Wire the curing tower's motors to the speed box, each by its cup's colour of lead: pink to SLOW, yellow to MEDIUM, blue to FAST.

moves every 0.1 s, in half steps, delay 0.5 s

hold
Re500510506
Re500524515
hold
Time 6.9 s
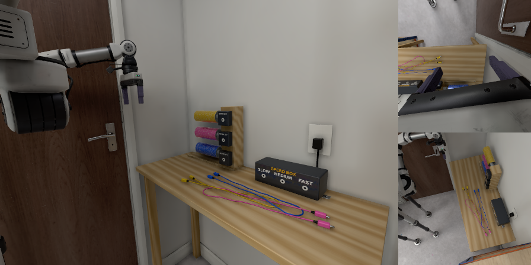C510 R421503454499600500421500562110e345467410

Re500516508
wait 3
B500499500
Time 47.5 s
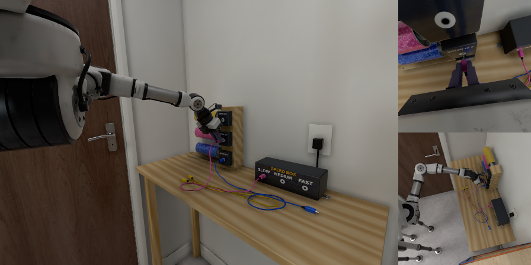C510 R519552457544581539566500425012e415483392

R516502516
R518502516
hold
R513502512
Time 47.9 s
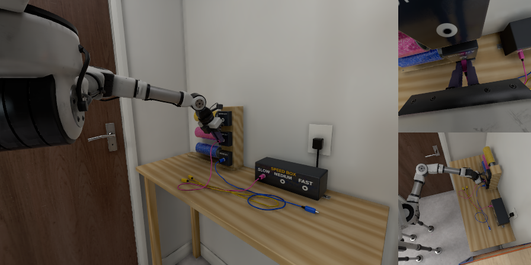C510 R520552459544581538566500425012e417485392

hold
hold
R506502506
R500502500
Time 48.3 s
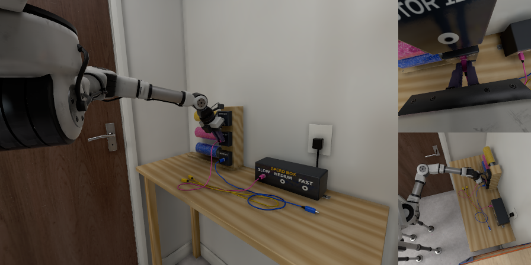C510 R521552460543582537566500425012e419485393

R499502497
R497500497
hold
R499500497500500500500
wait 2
R500500500500500500500
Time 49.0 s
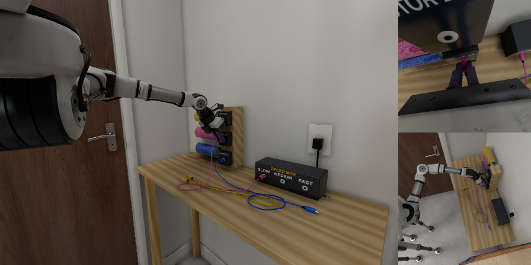C510 R521552460544581538566500425012e418485393

hold
hold
hold
R498500499500500500514
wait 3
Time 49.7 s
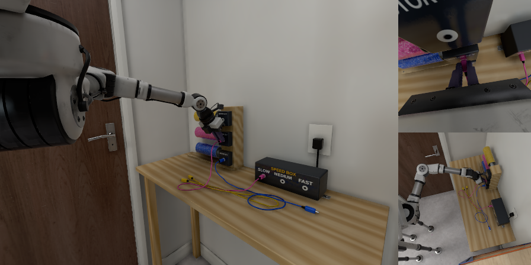C510 R521552459544581539566500425012e418485393

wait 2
R500498500
R494482494
R483462486
R467442477499486502500
R451434468497468501500e462450474
R433450460497448501500e451474474
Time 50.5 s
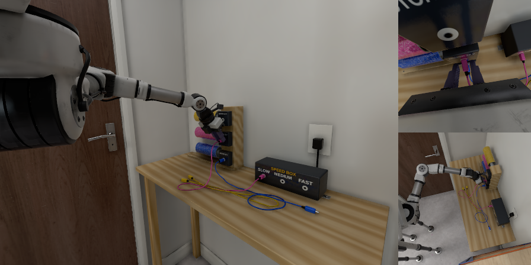C510 R521552459544581539566500425026e418485393

R419484456499434502509e453488477
R414520459499428502500e466512489
R420544462500426500500e482520498
R425564466498424499500
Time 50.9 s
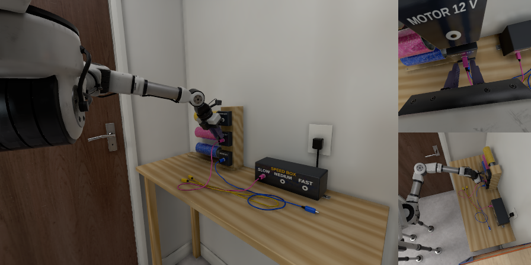C510 R518545457543581540568500427026e414480390

R429574467497424501500
R434578469497424501500
R438580470497426501500
R444586472498426499500
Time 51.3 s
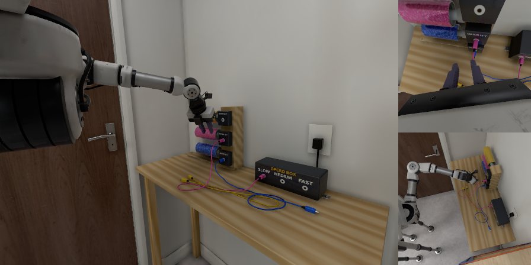C510 R501541448520581555594500466035e405478386

R450588474498426499500e538550525
R461590477497434501500e541548523
R471586485497446501500e540546519
R484570491500468500500e526542512
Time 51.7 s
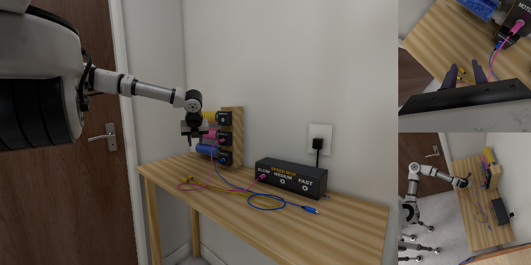C510 R488553442494581558599500511035e407481388

R493548496500486500500
R498522499
R501512498
hold
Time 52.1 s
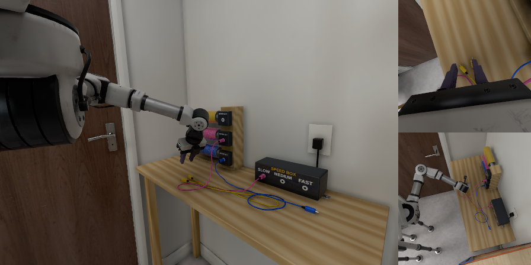C510 R478571437467582547582500557035e414490393

hold
hold
hold
hold
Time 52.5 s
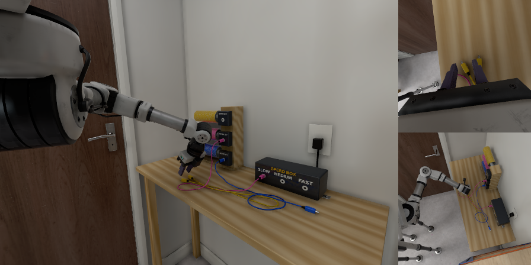C510 R476581436460582542572500569035e417497394

R498512499500502500496
R496522499
R496530499
R498528499
R501524498
R500516500
